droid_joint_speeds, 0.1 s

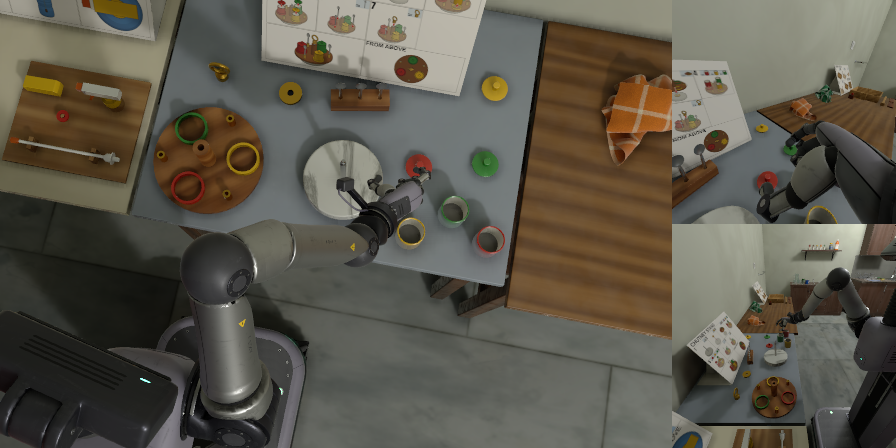R joints 145 -12 -33 128 -21 34 97, 510 -324 187, 65 23 -72, 39 -92 6, 37, tips 13 5 95, 13 73 96, 5 37 63, -9 34 56. Torso joints 696. Base. Camera 159 -289 1411, 19 4 -98, 20 -98 0

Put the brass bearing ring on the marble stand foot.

[-0.07, 0.07, 0.48, -0.49, 0.07, -0.40, -0.30, 0.54, 0.000, 0.000, 0.000, 0.000, 0.000, 0.000, 0.000, 0.000, 0.000, 0.000, 0.000, 0.000, 0.001, 0.000, 0.000, 0.00]
